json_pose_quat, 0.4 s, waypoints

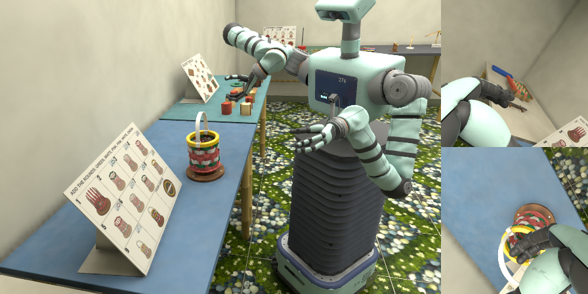R 452 -205 338, 81 -58 -4, -5 0 -100, 53, tips 13 6 104, 18 71 106, 3 72 105. L 503 200 294, 80 -58 -14, -59 -81 -3, 81, tips 13 10 103, 18 -89 104, 3 -89 105. Base. Camera 1033 701 641, -45 -77 -46, -85 53 -5
{"right": {"position": [0.452, -0.205, 0.338], "rotation": [0.307, -0.338, 0.637, -0.621], "gripper": 0.053, "thumb": [0.013, 0.006, 0.104], "index": [0.018, 0.071, 0.106], "middle": [0.003, 0.072, 0.105]}, "left": {"position": [0.503, 0.200, 0.294], "rotation": [0.191, 0.717, -0.242, 0.625], "gripper": 0.081, "thumb": [0.013, 0.010, 0.103], "index": [0.018, -0.089, 0.104], "middle": [0.003, -0.089, 0.105]}, "base": [0.000, 0.000, 0.000]}

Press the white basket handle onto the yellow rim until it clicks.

{"right": {"position": [0.449, -0.206, 0.341], "rotation": [0.302, -0.339, 0.639, -0.621], "gripper": 0.052, "index": [0.018, 0.072, 0.106]}, "base": [-0.001, -0.001, -0.001]}
